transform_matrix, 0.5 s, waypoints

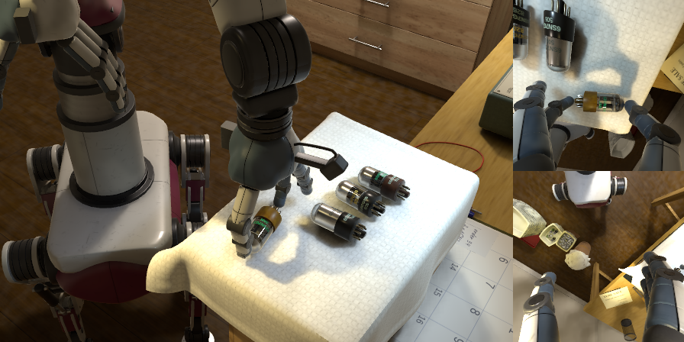R 459 37 326, 0 0 -100, 0 100 0, 126, tips 0 -75 145, 23 74 147, 0 74 147, -23 74 147. L 574 275 194, 0 0 -100, 81 -59 0, 77, tips 0 49 145, 23 -82 144, 0 -45 147, -23 -82 144. Camera 1070 196 717, -74 11 -66, 14 99 0
right matrix: -1.000 -0.001 -0.001 0.459 -0.001 1.000 0.000 0.037 0.001 0.000 -1.000 0.326; gripper: 0.126; thumb: 0.000 -0.075 0.145; index: 0.023 0.074 0.147; middle: 0.000 0.074 0.147; ring: -0.023 0.074 0.147
left matrix: 0.593 0.805 0.004 0.574 0.805 -0.593 0.003 0.275 0.005 0.002 -1.000 0.194; gripper: 0.077; thumb: 0.000 0.049 0.145; index: 0.023 -0.082 0.144; middle: 0.000 -0.045 0.147; ring: -0.023 -0.082 0.144

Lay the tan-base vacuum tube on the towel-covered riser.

right matrix: -1.000 -0.002 0.000 0.459 -0.002 1.000 0.000 0.037 0.000 0.000 -1.000 0.326
left matrix: 0.593 0.805 0.004 0.570 0.805 -0.593 0.003 0.273 0.005 0.002 -1.000 0.260; gripper: 0.126; thumb: 0.000 0.073 0.146; index: 0.023 -0.100 0.131; middle: 0.000 -0.074 0.147; ring: -0.023 -0.099 0.132
